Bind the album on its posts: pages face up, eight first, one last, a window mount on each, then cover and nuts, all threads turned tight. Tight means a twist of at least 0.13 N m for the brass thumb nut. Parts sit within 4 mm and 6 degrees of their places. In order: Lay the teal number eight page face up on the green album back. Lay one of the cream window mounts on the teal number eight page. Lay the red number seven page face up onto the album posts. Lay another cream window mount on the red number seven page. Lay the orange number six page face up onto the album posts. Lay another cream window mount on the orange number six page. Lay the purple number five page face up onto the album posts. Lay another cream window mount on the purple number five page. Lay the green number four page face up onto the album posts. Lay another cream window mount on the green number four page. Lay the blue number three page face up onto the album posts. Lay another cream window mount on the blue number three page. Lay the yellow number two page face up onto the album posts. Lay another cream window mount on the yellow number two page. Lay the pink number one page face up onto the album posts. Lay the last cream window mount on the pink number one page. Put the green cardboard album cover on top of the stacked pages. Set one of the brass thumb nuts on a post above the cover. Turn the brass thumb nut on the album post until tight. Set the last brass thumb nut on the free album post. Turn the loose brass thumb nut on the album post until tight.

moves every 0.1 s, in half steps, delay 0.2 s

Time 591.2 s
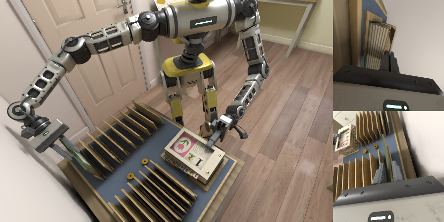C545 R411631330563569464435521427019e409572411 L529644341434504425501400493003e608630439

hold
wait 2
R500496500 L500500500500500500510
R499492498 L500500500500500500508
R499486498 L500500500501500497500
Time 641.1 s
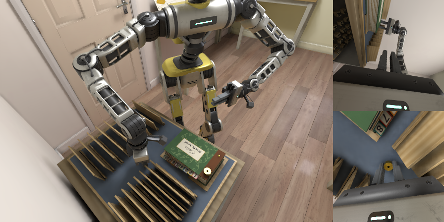C545 R468653336500600500523500403023e424578390 L541631388412498452505400495010e641614461

R513416499500450500500
R529430497500440500500e506472489
R550448496500434500500e522480474
R575470495501430502500
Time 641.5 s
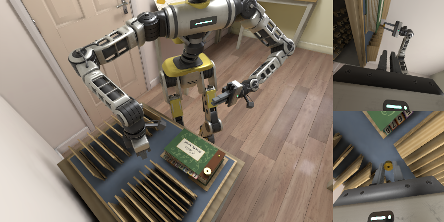C545 R470638336500600500550500413023e423573390 L541631388412498452505400495010e641614461

R594490494500430500500
R604498492500430500500
R607500493500430500500
R609502492500432500500
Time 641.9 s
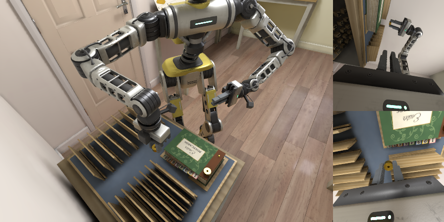C545 R487632335500600500586500449023e434573380 L541631388412498452505400495010e641614461

R609502492500432500500
R607502493499430498500
R607502493499430498500
R605502494500430500500
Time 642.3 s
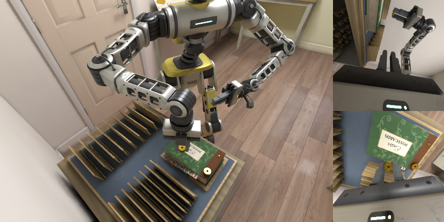C545 R510633333500600500600500499023e452574371 L541631388412498452505400495010e641614461

R599504494500432500500
R581508494500440500500
R561512496499450498500
R536514499499464498500
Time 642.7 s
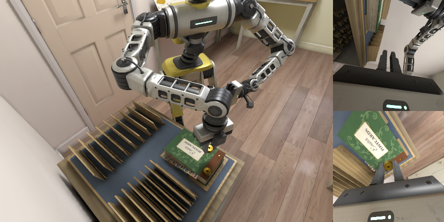C545 R532633332500600501587500549023e471575367 L541631388412498452505400495010e641614461

R515516499498480501500
R504514499498492501500
R500510500500496500500
hold
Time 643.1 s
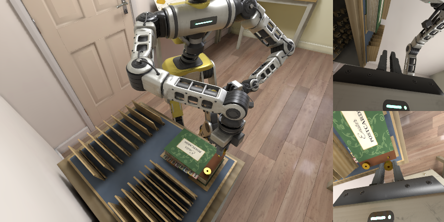C545 R539637331500600500574500567023e476576367 L541631388412498452505400495010e641614461

hold
hold
R499504503
R495508504
R493516505
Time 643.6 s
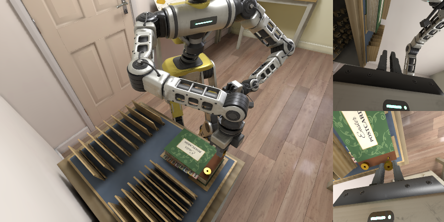C545 R539638331500600500573500568023e476576367 L541631388412498452505400495010e641614461

R493520505
R495522504
R499520503
R500516500
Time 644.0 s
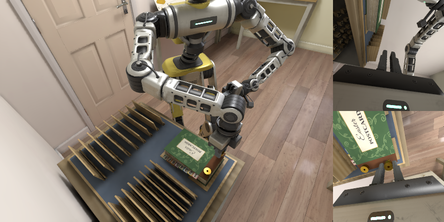C545 R538641332500600500573500568023e475578367 L541631388412498452505400495010e641614461

R500512500
R500508500
R498506501500504500500
R500502500500524500500
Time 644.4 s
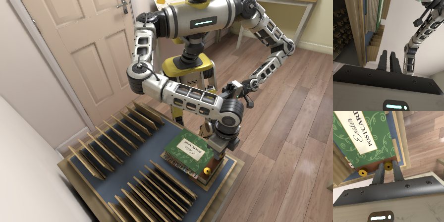C545 R538645333500600500573500568023e475580367 L541631388412498452505400495010e641614461

R500502500500550500500
R500502500499580498500
R497502499500604500500
R497502499500614500500
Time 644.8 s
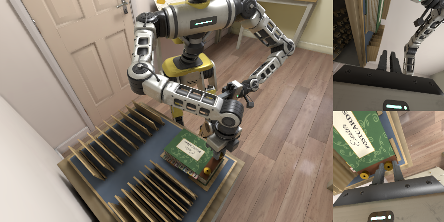C545 R538645333500600500588500547023e475580367 L541631388412498452505400495010e641614461

R497502499500616500500
R497502499500616500500
R497502499498616501500
R497502499500616500500
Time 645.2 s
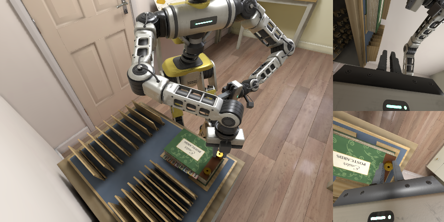C545 R538645333500600500594500465023e475581368 L541631388412498452505400495010e641614461

R497502499500616500500
R498502501498616501500
R496502501500616500500
R496502501500616500500
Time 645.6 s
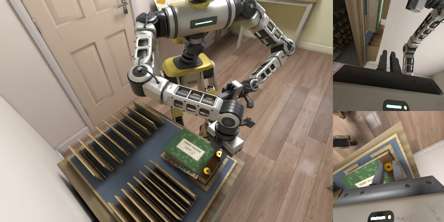C545 R538645332500600500535500406023e475583368 L541631388412498452505400495010e641614461

R496502500498616501500
R496502501500616500500
R498502501500616500500
R498502501500616500500
